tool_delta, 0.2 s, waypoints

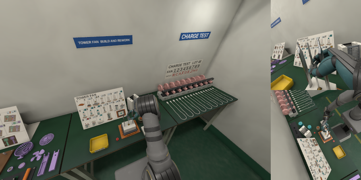R -52 604 444, -83 46 -31, -42 -17 89, 19, tips 12 23 105, 20 53 105, 5 55 106. Base. Camera 776, 0 60 80, 100 0 0

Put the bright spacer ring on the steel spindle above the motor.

R469494517500500500497t500502500i500500500m500498499 B500500500
